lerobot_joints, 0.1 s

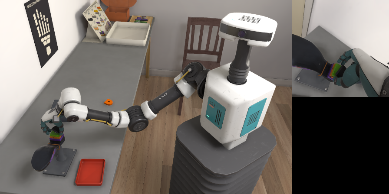R joints 47 17 79 -8 -92 32, 607 -420 179, 0 0 -100, 74 -67 0, 44, tips 15 16 124, 24 76 126, 6 75 125, -10 40 66, -22 39 59. Torso joints 331. Base. Camera 688 455 979, -43 -67 -60, -85 53 2
{"j1.pos": 47.0, "j2.pos": 16.6, "j3.pos": 78.5, "j4.pos": -8.0, "j5.pos": -92.2, "j6.pos": 31.5, "grip.pos": 46, "thumb_x.pos": 15.0, "thumb_y.pos": 16.3, "thumb_z.pos": 124.5, "index_x.pos": 23.6, "index_y.pos": 75.6, "index_z.pos": 125.7, "middle_x.pos": 6.1, "middle_y.pos": 75.2, "middle_z.pos": 125.2, "ring_x.pos": -9.7, "ring_y.pos": 39.9, "ring_z.pos": 65.7, "little_x.pos": -21.7, "little_y.pos": 39.1, "little_z.pos": 59.3, "t1.pos": 331.0, "forward.pos": 0.0, "left.pos": 0.0, "turn_left.pos": 0.0}

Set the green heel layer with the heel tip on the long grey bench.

{"j1.pos": 47.0, "j2.pos": 16.6, "j3.pos": 78.4, "j4.pos": -8.0, "j5.pos": -92.1, "j6.pos": 31.5, "grip.pos": 42, "thumb_x.pos": 15.0, "thumb_y.pos": 15.3, "thumb_z.pos": 124.5, "index_x.pos": 23.6, "index_y.pos": 69.6, "index_z.pos": 125.7, "middle_x.pos": 6.0, "middle_y.pos": 70.2, "middle_z.pos": 125.2, "ring_x.pos": -9.8, "ring_y.pos": 39.9, "ring_z.pos": 65.9, "little_x.pos": -21.5, "little_y.pos": 39.1, "little_z.pos": 59.3, "t1.pos": 331.0, "forward.pos": 0.2, "left.pos": 0.0, "turn_left.pos": 0.0}
